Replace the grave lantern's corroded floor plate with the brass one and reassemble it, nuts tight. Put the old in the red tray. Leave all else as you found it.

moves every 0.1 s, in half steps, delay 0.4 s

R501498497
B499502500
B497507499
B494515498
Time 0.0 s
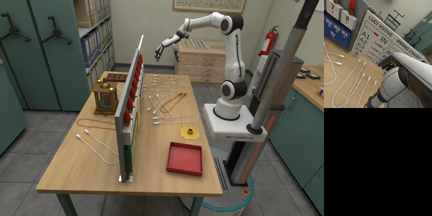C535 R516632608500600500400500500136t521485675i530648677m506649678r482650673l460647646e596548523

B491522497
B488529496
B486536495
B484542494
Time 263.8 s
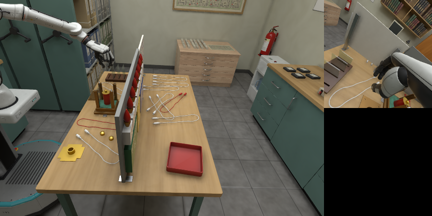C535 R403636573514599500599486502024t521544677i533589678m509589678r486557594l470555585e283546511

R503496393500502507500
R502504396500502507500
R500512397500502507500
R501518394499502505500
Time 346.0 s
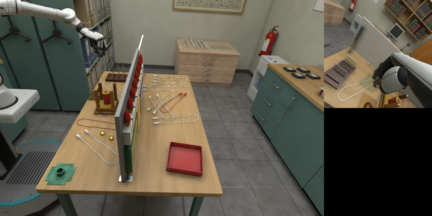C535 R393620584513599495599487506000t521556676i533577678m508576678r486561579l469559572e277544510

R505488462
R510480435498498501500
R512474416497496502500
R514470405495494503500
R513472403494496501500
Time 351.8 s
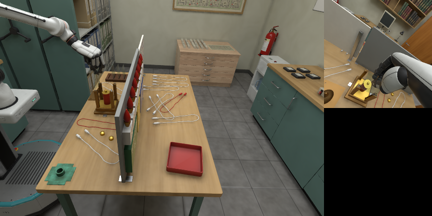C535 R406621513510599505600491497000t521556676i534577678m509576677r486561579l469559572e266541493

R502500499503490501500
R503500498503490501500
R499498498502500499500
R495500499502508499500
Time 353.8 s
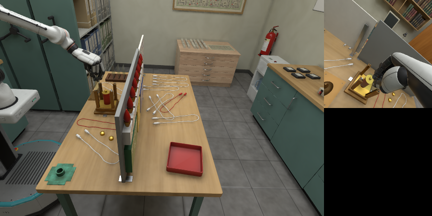C535 R404633511509600499600491502000t521556677i533576678m508576678r486561579l469559572e267541493

R496526498
R497510499
R499504498
hold
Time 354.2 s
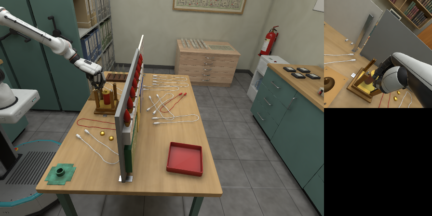C535 R404647511509600499600491502000t521556677i533576678m508576678r486561579l469559572e272542494

hold
R497500499498500501500t501511496i499495498m500495497
Rt500504499i500498499m500498499
Rt500499500i500501500m500501500
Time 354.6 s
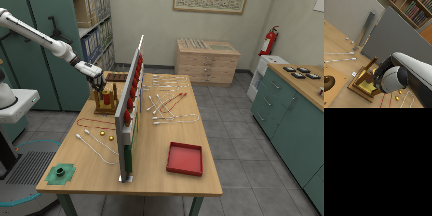C535 R404650511510600500600490502000t521556677i533576678m508576678r486561579l469559572e274542494

R499500498t500499500i500501500m500501500
Rt500498500i500502500m500502500
Rt500498500i500502500m500502500
Rt500494500i500506500m500506500r500499502l500499502
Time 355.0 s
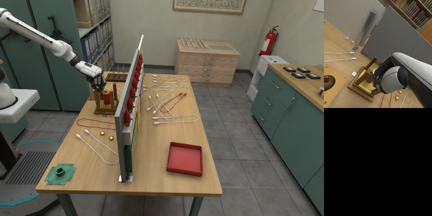C535 R404650511509600499600491502000t521555677i533577678m509577678r486561579l469559572e274542494

Rt500492500i500508500m500508500r500500505l500500504
Rr500497508l500499505
Rt501497500r500499504l501497508
Rr500496506
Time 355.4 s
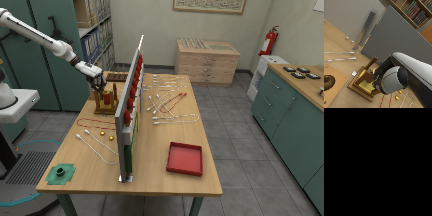C535 R404650511509600499600491502005t521553677i533579678m509579678r486561579l469559572e274542494

Rr500498507l501499503
Rl501500503
hold
hold
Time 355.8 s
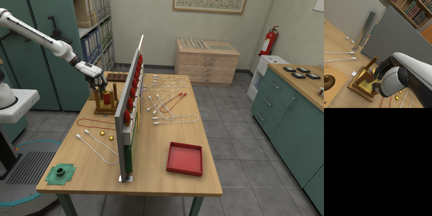C535 R404650511509600499600491502020t521546677i533587678m509587678r486559587l469557580e274542494

R497480499
R498458501
R499436514
R497430533t500501500i500501500
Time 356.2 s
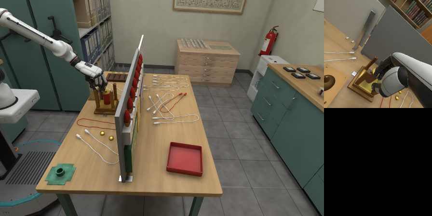C535 R404650511509600499600491502020t521546677i533587678m509587678r486557593l470556584e274542494

R496442563499500498500i500499500m500499500
R496460589
R495476604
R495484604502500499500
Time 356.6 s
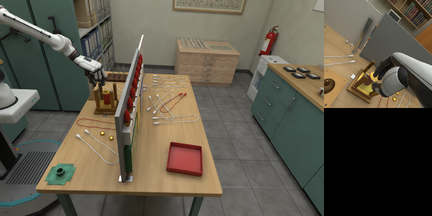C535 R404640513509600499600491502020t521546677i533587678m509587678r486557594l470556584e271541494

R494490602
R494496605502500499500
R495504604501500497500
R494510605
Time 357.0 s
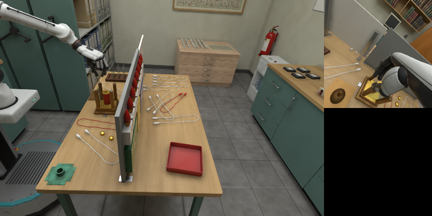C535 R404632533510599498599490501018t522547677i533586678m509586678r486557594l470556584e270541496

R494516605
R495522604503500498500
R494526602
R493526603
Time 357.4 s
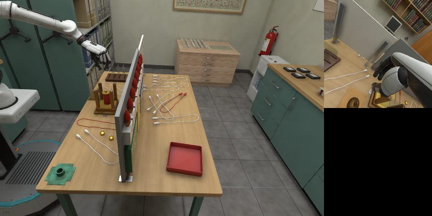C535 R403632556512599498599488501018t522547677i533586678m509586678r486557594l470556584e275543501

R494524602502500496500
R494524602
R495524604
R495524604501500497500
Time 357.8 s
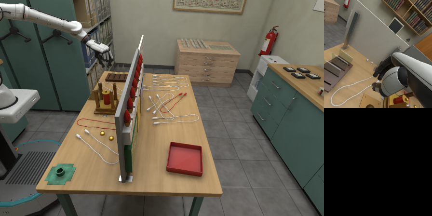C535 R402637579512599499599488500018t522547677i533586678m509586678r486557594l470556584e283546512

R494524602
R493524596502500496500
R497518575
R497510549
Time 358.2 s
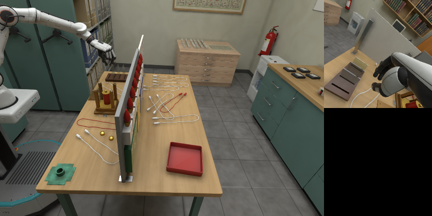C535 R401643603513599499599487500018t522547677i533586678m509586678r486557594l470556584e290553525

R498502520
R498498504
hold
hold
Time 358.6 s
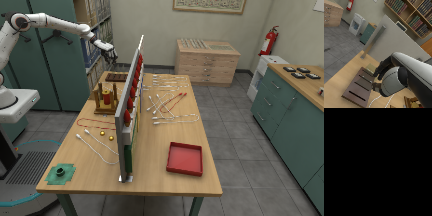C535 R401648622515599499599485499018t522547677i533586678m509586678r486557594l470556584e295563538

hold
hold
R500496496
hold
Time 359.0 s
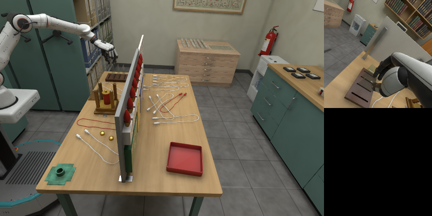C535 R401649624515599499599485499018t522547677i533586678m509586678r486557594l470556584e296565540

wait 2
R496504498
R495512499501500497500
R497526499
R501534497
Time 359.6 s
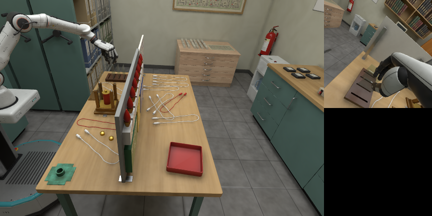C535 R401648623515599500599485499018t522547677i533586678m509586678r486557594l470556584e296564540

R502530496
R501518497
R499512498
R499512498t500503500i500498500m500497500
